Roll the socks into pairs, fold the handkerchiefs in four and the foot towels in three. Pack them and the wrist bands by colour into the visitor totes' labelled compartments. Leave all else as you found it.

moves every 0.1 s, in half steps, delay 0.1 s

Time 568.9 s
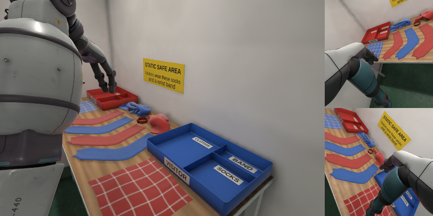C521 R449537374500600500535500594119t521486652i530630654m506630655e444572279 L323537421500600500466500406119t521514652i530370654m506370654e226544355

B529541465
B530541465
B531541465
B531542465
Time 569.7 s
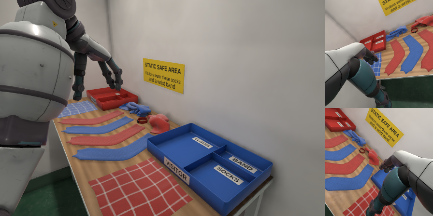C521 R450537385500600500553500585119t521486652i530630654m506630655e425572293 L335537457500600500447500415119t521514652i530370654m506370654e227544411

B529540466
B529539467
B528539467
B528538468
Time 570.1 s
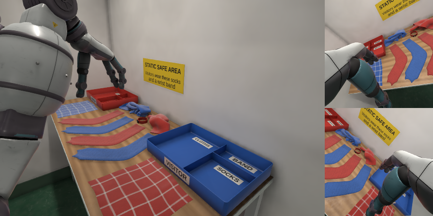C521 R451537391500600500561500579119t521486652i530630654m506630655e417572301 L344537473500600500439500421119t521514652i530370654m506370654e232544438

B527537469
B526536470
B525535470
B524534471
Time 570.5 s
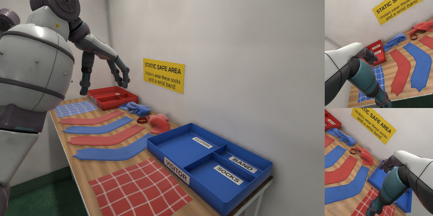C521 R452537395500600500568500573119t521486652i530630654m506630655e411572309 L353537487500600500432500426119t521514652i530370654m506370654e238544463

B523533472
B523532473
B522530475
B520528476
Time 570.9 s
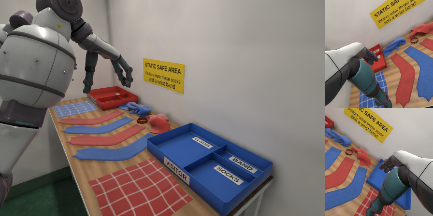C521 R453537399500600500574500568119t521486652i530630654m506630655e406572317 L362537498500600500427500432119t521514652i530370654m506370654e246544483

B519527478
B518525479
B517524480
B515522482
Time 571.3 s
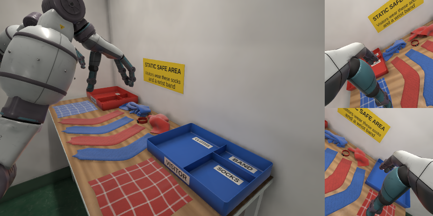C521 R455537403500600500578500563119t521486652i530630654m506630655e402572323 L370537507500600500423500437119t521514652i530370654m506370654e253544499

B514520483
B512517485
B511516487
B509514489
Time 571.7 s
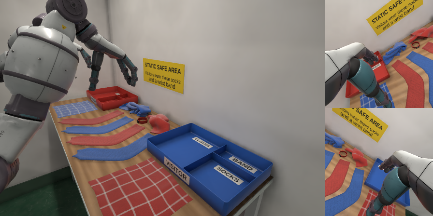C521 R456537405500600500580500560119t521486652i530630654m506630655e400572328 L376537513500600500420500440119t521514652i530370654m506370654e258544510

B508512490
B507510491
B506508493
B504505496
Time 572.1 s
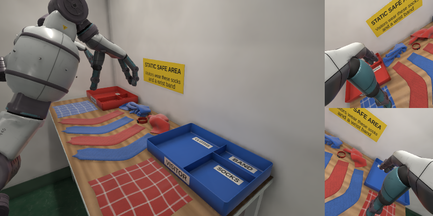C521 R457537406500600500582500557119t521486652i530630654m506630655e399572330 L379537516500600500418500442119t521514652i530370654m506370654e262545517

B502503498
hold
hold
hold
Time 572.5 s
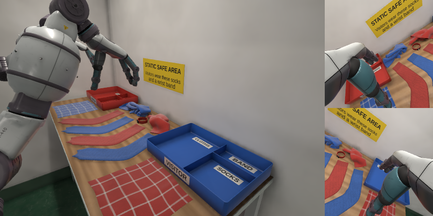C521 R457537406500600500582500557119t521486652i530630654m506630655e398572331 L380537517500600500418500443119t521514652i530370654m506370654e262545518

hold
hold
R502510516500498500500t500502501i500498501m500498500 L504510484500504500500t500498501i500502501m500502500
R504522535500496500500t500505501i500495501m500494500 L506522465500508500500t500495501i500505501m500506500
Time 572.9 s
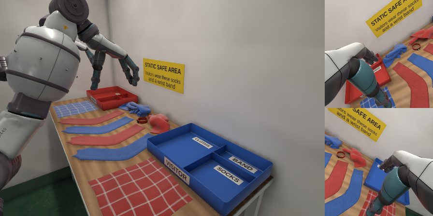C521 R457538407500600500582500557119t521487652i530629654m506630654e398572331 L380538516500600500418500443119t521513652i530371654m506370654e262545517

R506538551500494500500t500508501i500492501m500491500 L508538447500514500500t500492501i500508501m500509500
R507544559500492500500t500510501i500491500m500490500 L512546437500516500500t500491501i500509500m500510500
R508552567500490500500t500510500i500490500m500490500 L515552429500518500500t500490500i500510500m500510500
R507554571502490498500t500510500i500490500m500490500 L515552427500518500500t500490500i500510500m500510500
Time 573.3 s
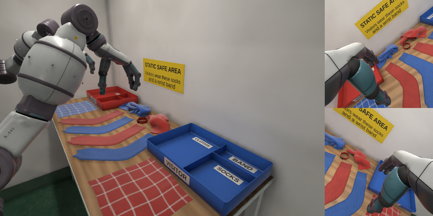C521 R459547419499600499578501562098t522499653i530617655m506618654e396573336 L382547503500600501412500453099t522502654i530383655m506382654e262550514

R507556571502490498500t500510500i500490500m500489500 L513556425498518500500t500489500i500510500m500511500
R507554571502490498500t500511500i500490500m500489500 L513556425498518500500t500489500i500510500m500511500
R509554574502490498500t500511500i500490500m500489500 L513554425498520498500t500489500i500510500m500511500
R509556574500490498500t500510500i500490500m500489500 L513554423500520498500t500490500i500510500m500511500
